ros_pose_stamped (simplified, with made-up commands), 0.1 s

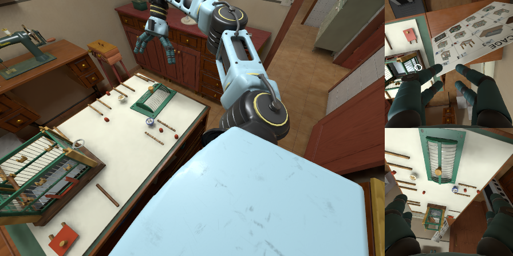R 525 -437 261, -1 45 -89, -98 -19 -9, 112, tips 19 -79 123, 19 79 123, -19 79 123, -19 -79 123. L 528 444 350, 0 0 -100, 20 98 0, 23, tips 19 19 131, 19 -19 131, -19 -19 131, -19 20 132. Base. Head -57 57. Camera 95 -55 563, 29 -46 -84, -84 -54 1
right_pose: {position: {x: 0.5255, y: -0.4366, z: 0.2611}, orientation: {x: -0.759, y: 0.610, z: 0.147, w: 0.177}}
right_gripper: {position: 0.1117}
right_thumb: {thumb_x: 0.0186, thumb_y: -0.0794, thumb_z: 0.1227}
right_index: {index_x: 0.0186, index_y: 0.0790, index_z: 0.1227}
right_middle: {middle_x: -0.0186, middle_y: 0.0791, middle_z: 0.1227}
right_ring: {ring_x: -0.0186, ring_y: -0.0791, ring_z: 0.1227}
left_pose: {position: {x: 0.5275, y: 0.4440, z: 0.3504}, orientation: {x: -0.102, y: -0.995, z: -0.002, w: 0.001}}
left_gripper: {position: 0.0225}
left_thumb: {thumb_x: 0.0188, thumb_y: 0.0195, thumb_z: 0.1310}
left_index: {index_x: 0.0186, index_y: -0.0192, index_z: 0.1313}
left_middle: {middle_x: -0.0186, middle_y: -0.0194, middle_z: 0.1309}
left_ring: {ring_x: -0.0186, ring_y: 0.0199, ring_z: 0.1315}
base: {forward: 0.0000, left: 0.0000, turn_left: 0.000}
head: {pan: -1.003, tilt: 1.000}

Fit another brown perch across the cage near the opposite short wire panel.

right_pose: {position: {x: 0.5236, y: -0.4383, z: 0.2615}, orientation: {x: -0.758, y: 0.609, z: 0.147, w: 0.178}}
right_index: {index_x: 0.0186, index_y: 0.0798, index_z: 0.1232}
right_middle: {middle_x: -0.0186, middle_y: 0.0787, middle_z: 0.1233}
right_ring: {ring_x: -0.0186, ring_y: -0.0790, ring_z: 0.1230}
left_pose: {position: {x: 0.5255, y: 0.4424, z: 0.3522}, orientation: {x: -0.102, y: -0.995, z: -0.003, w: 0.000}}
left_gripper: {position: 0.0232}
left_thumb: {thumb_x: 0.0188, thumb_y: 0.0203, thumb_z: 0.1311}
left_index: {index_x: 0.0186, index_y: -0.0193, index_z: 0.1312}
left_middle: {middle_x: -0.0186, middle_y: -0.0204, middle_z: 0.1310}
left_ring: {ring_x: -0.0186, ring_y: 0.0200, ring_z: 0.1315}
base: {forward: -0.0123, left: -0.0215, turn_left: 0.044}
head: {pan: -1.002, tilt: 1.000}
